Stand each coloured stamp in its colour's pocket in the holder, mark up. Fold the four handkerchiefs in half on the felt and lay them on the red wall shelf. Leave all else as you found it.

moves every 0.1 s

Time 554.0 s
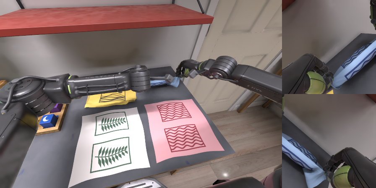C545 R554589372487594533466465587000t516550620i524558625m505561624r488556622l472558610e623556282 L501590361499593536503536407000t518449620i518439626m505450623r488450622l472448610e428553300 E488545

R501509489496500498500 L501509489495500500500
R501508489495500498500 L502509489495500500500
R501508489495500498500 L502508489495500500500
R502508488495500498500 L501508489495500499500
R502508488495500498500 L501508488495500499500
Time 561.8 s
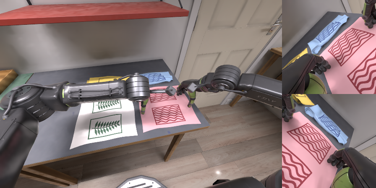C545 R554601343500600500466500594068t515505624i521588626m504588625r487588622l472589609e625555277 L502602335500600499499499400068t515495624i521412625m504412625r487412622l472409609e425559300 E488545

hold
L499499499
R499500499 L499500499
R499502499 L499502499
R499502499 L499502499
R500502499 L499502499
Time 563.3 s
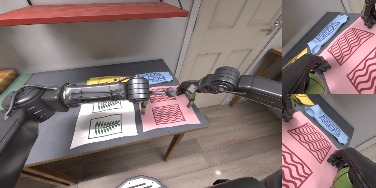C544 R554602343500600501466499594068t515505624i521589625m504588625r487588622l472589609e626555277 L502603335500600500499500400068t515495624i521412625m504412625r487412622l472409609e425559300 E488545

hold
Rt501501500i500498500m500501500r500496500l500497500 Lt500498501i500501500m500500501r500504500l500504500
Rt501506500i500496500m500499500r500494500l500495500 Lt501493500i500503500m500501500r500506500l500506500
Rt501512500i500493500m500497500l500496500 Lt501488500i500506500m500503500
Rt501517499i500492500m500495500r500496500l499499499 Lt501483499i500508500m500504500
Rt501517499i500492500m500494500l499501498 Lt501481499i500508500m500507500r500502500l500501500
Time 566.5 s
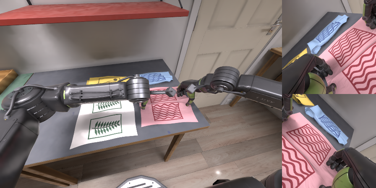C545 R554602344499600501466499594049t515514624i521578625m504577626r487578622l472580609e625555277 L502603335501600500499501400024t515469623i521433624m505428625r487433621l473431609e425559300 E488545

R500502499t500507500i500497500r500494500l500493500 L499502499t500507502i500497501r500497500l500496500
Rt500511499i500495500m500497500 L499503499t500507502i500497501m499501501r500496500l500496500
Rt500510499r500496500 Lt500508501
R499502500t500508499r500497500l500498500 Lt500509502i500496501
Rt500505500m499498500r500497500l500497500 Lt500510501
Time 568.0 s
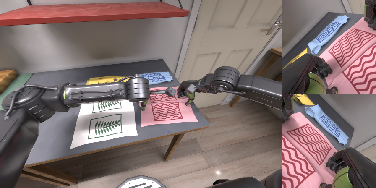C544 R554602344500600501466499594038t515519624i521573625m504572625r487569622l472571610e625555277 L502603336501600501499501400033t515477624i521429625m504429625r487429621l473426609e425560300 E488545

R500501500t501511498i500495499
Rt501511498i500493498m500497499r500498500l500498500 Lt500509501m500499500r500499500
R500501499t500504500i500495500m500497500r500498500l500497500
R500502499t500500501i500498500m500498500r500498500
Rt499497502r500498500l500498500 L499502497
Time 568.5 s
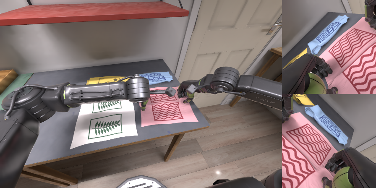C545 R554602344499600501466498594021t516532622i521566624m504569624r487566622l472568610e626555277 L502603335501600501499501400033t515477624i521429625m504429625r487428621l473426609e426559300 E488545

R500502498m500498501r500497500l500497500 Lt499509501m500499501
Rt499496501i500501501 L499503498
Rm500497500r500498500 Lt499508501
R500503498r500498500l501498500
Rt499496501 Lt499507501
hold
Rm500498500 Lm500498500
Rt499500500i500498500m500497500 Lt500498500i500502500m500501500r500507500l500507500
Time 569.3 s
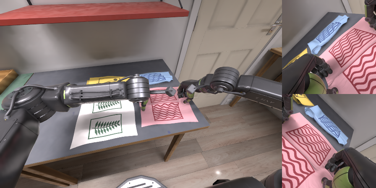C545 R554602344499600502466498594021t516531623i521567625m504568625r487562622l473563610e626555277 L502603336501600501499501400035t515479625i521429625m504429625r487428621l472427609e426559300 E488545

Rt500503499i500497499m500496499 Lt500492498i500505499m500503499
Rr500499500 L499502498t501487497i500507499m500505499
Rt500502500l500499500 Lr500503500
Rt500505499i500497500m500496500 L499502499t501486497i500506499m500506499l500501500
Rt501510497i500495499m500495499 Li500505499m500506499r500502500l500502500
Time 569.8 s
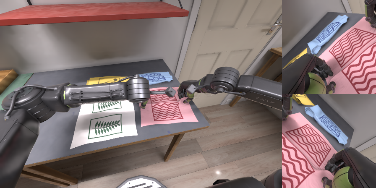C545 R554602344499600502466498594016t516533623i521563624m504566625r487561622l473562609e626555277 L502603335501600501499501400014t516463621i521438624m504432625r487436621l472434609e426560300 E488545

Rt501510497i500495499m500495499 L499502498t500497499i500502499r500502500l500503500
R500502498t500506498r500499500l500499500 L499503498t499503501m500504500r500503500l500503500
Rt499499501i500500501m500496500 Lt499506502i500498501r500503500l500503500
Rt499495502i500502501 Lt499506502i500498501
R500502498t500497501i500501500r500499500l500499500 Li500498501
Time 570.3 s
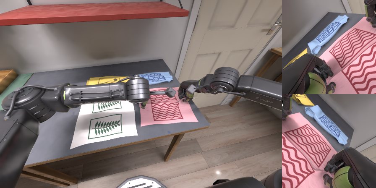C545 R554602344499600502466498594009t516538622i521560624m504564625r487560622l473561609e626555277 L502603335501600501499501400016t515466623i521438624m504433625r487440621l472438609e425560300 E488545

R500503498t500499501m500496500r500498500l500498500 Lt500503501r500501500
Rt500504499i500498499m500495499 Lt500499500i500501500m500504500
Rt501506498i500496499m500495499 Lt500495499i500503500m500505500
Rt501512496i500493499m500493499 Lt501489497i500506499m500506499
Lt501486495i500508497m500508498r500501500l500501500
Rt501513494i499492497m500492498r500499500 L499502497t502484494i500509497m500510498l500502500
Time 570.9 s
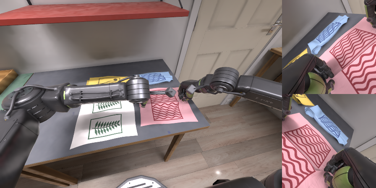C545 R554602344499600502466498594001t516544621i521557624m504562624r488558622l473560609e626555277 L502603335501600501499501400004t516458620i521443623m504435625r487440621l472438609e426560300 E488545

Rt501512495i499491497m501492498r500498500l500498500 Lt501489496r500502500
Rm501492498 L500502498t502487494i499509497m500507498l500502500
Rr500498500 L500502499t502490496i499510497m500504499r500503500l500503500
Rl500499500 Lt502495499i499508498r500503500
Rt501510496r500498500l500499500 Lt502499500i500506498m500501500l500502500
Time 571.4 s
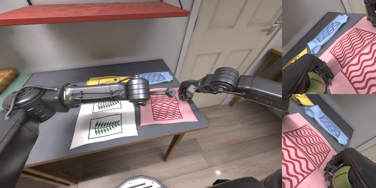C545 R554602344499600502466498594000t516544621i521558624m504560624r488555622l472558609e626555277 L502603335501600501499501400000t515450618i521444624m504445623r487444621l472442609e426560300 E488545

Rt502512495i500490497m500492498 Lt502497500i500507498m500502500r500503500l500502500
R500499499500500500500t502513495l500499500 L500499499500500500500t500514506i500498502m500497503r500497500l500497500
L500499499t501508504i500499501m500497502r501500500l501500500
Rt501514494i499489496m500492498r500499500l500498500 Lt502498500i499503499m501500500r500501500l501502500
Rt501515494i499488496 Lt502486495i499507497m500503499r500503500
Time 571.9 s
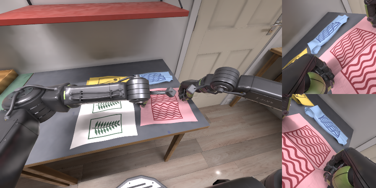C545 R554602344499600502466497594000t516544621i521558625m504558625r488554622l472556610e626555277 L502603335501600501499501400000t515455622i521444624m504444624r488445621l473444609e426560300 E488545

Rr500499500
Rr500498500l500499500 Lt501492497i500506498l500501500
Rt500509497i499491497m500494498l500498500 Lt502498500i500503499m500501500r500501500
R500501499t500505498i499493498m500495498 L499501499t501511503i501499501m500498501r500496500l500496500
Rt500504499r500499500 Lt501509503r500499500l500498500
R500502499 Lt501503501m500499500r500502500l500502500
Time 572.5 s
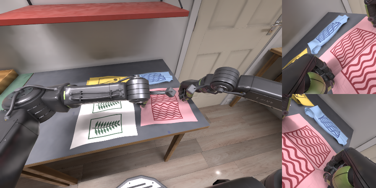C545 R554602344499600503466497594000t516543622i521557625m504557625r488551622l472553609e626555277 L502603335501600501499501400000t515458623i521445625m504445624r487445621l473443609e426560300 E488545

Rt500504499i500494498 L500502499t501495499i500501499m500501500
R500502499m500496499 Lt501493498i499502499
R500503499t500507497i500493497m500495498 Lt501491497i499504498m500502499
Rt501517492i499488495m501493497 Lt502484493i499509497m501505498
Rt503524488i499484493m501491496 L499502499t503479489i499512495m501506497
L499503499i499513495
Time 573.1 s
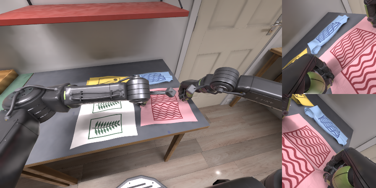C544 R554602345499600503466497594000t517543622i522557625m504556625r488551622l472553609e626555277 L502603336501600501499501400000t514451621i520445624m504447624r487448621l473446609e426560300 E488545

Lm500505498
Rt502524488 L499502499
R499499500500500500500 L499499500500500500500t501505504i501502501m500502502r500505500l500504500
hold
Rr500499500l500499500 L499500500t501503503i501504501m500503501l500504500
Lt501498501i500506500m500505500
